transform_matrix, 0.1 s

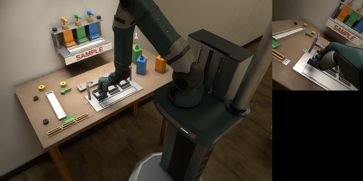R 217 -409 914, 24 0 -97, 0 -100 0, 0, tips 15 41 124, 21 54 125, 4 55 125. Base. Camera 597 365 1720, -46 -58 -67, -79 61 2
matrix: 0.971 -0.003 0.240 0.217 -0.004 -1.000 0.003 -0.409 0.240 -0.004 -0.971 0.914; gripper: 0.000; thumb: 0.015 0.041 0.124; index: 0.021 0.054 0.125; middle: 0.004 0.055 0.125
base: 0.000 0.000 0.000

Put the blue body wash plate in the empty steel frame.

matrix: 0.971 -0.004 0.239 0.217 -0.004 -1.000 0.002 -0.409 0.239 -0.003 -0.971 0.914; thumb: 0.016 0.051 0.120; index: 0.020 0.045 0.122; middle: 0.004 0.052 0.123
base: -0.057 0.000 0.000
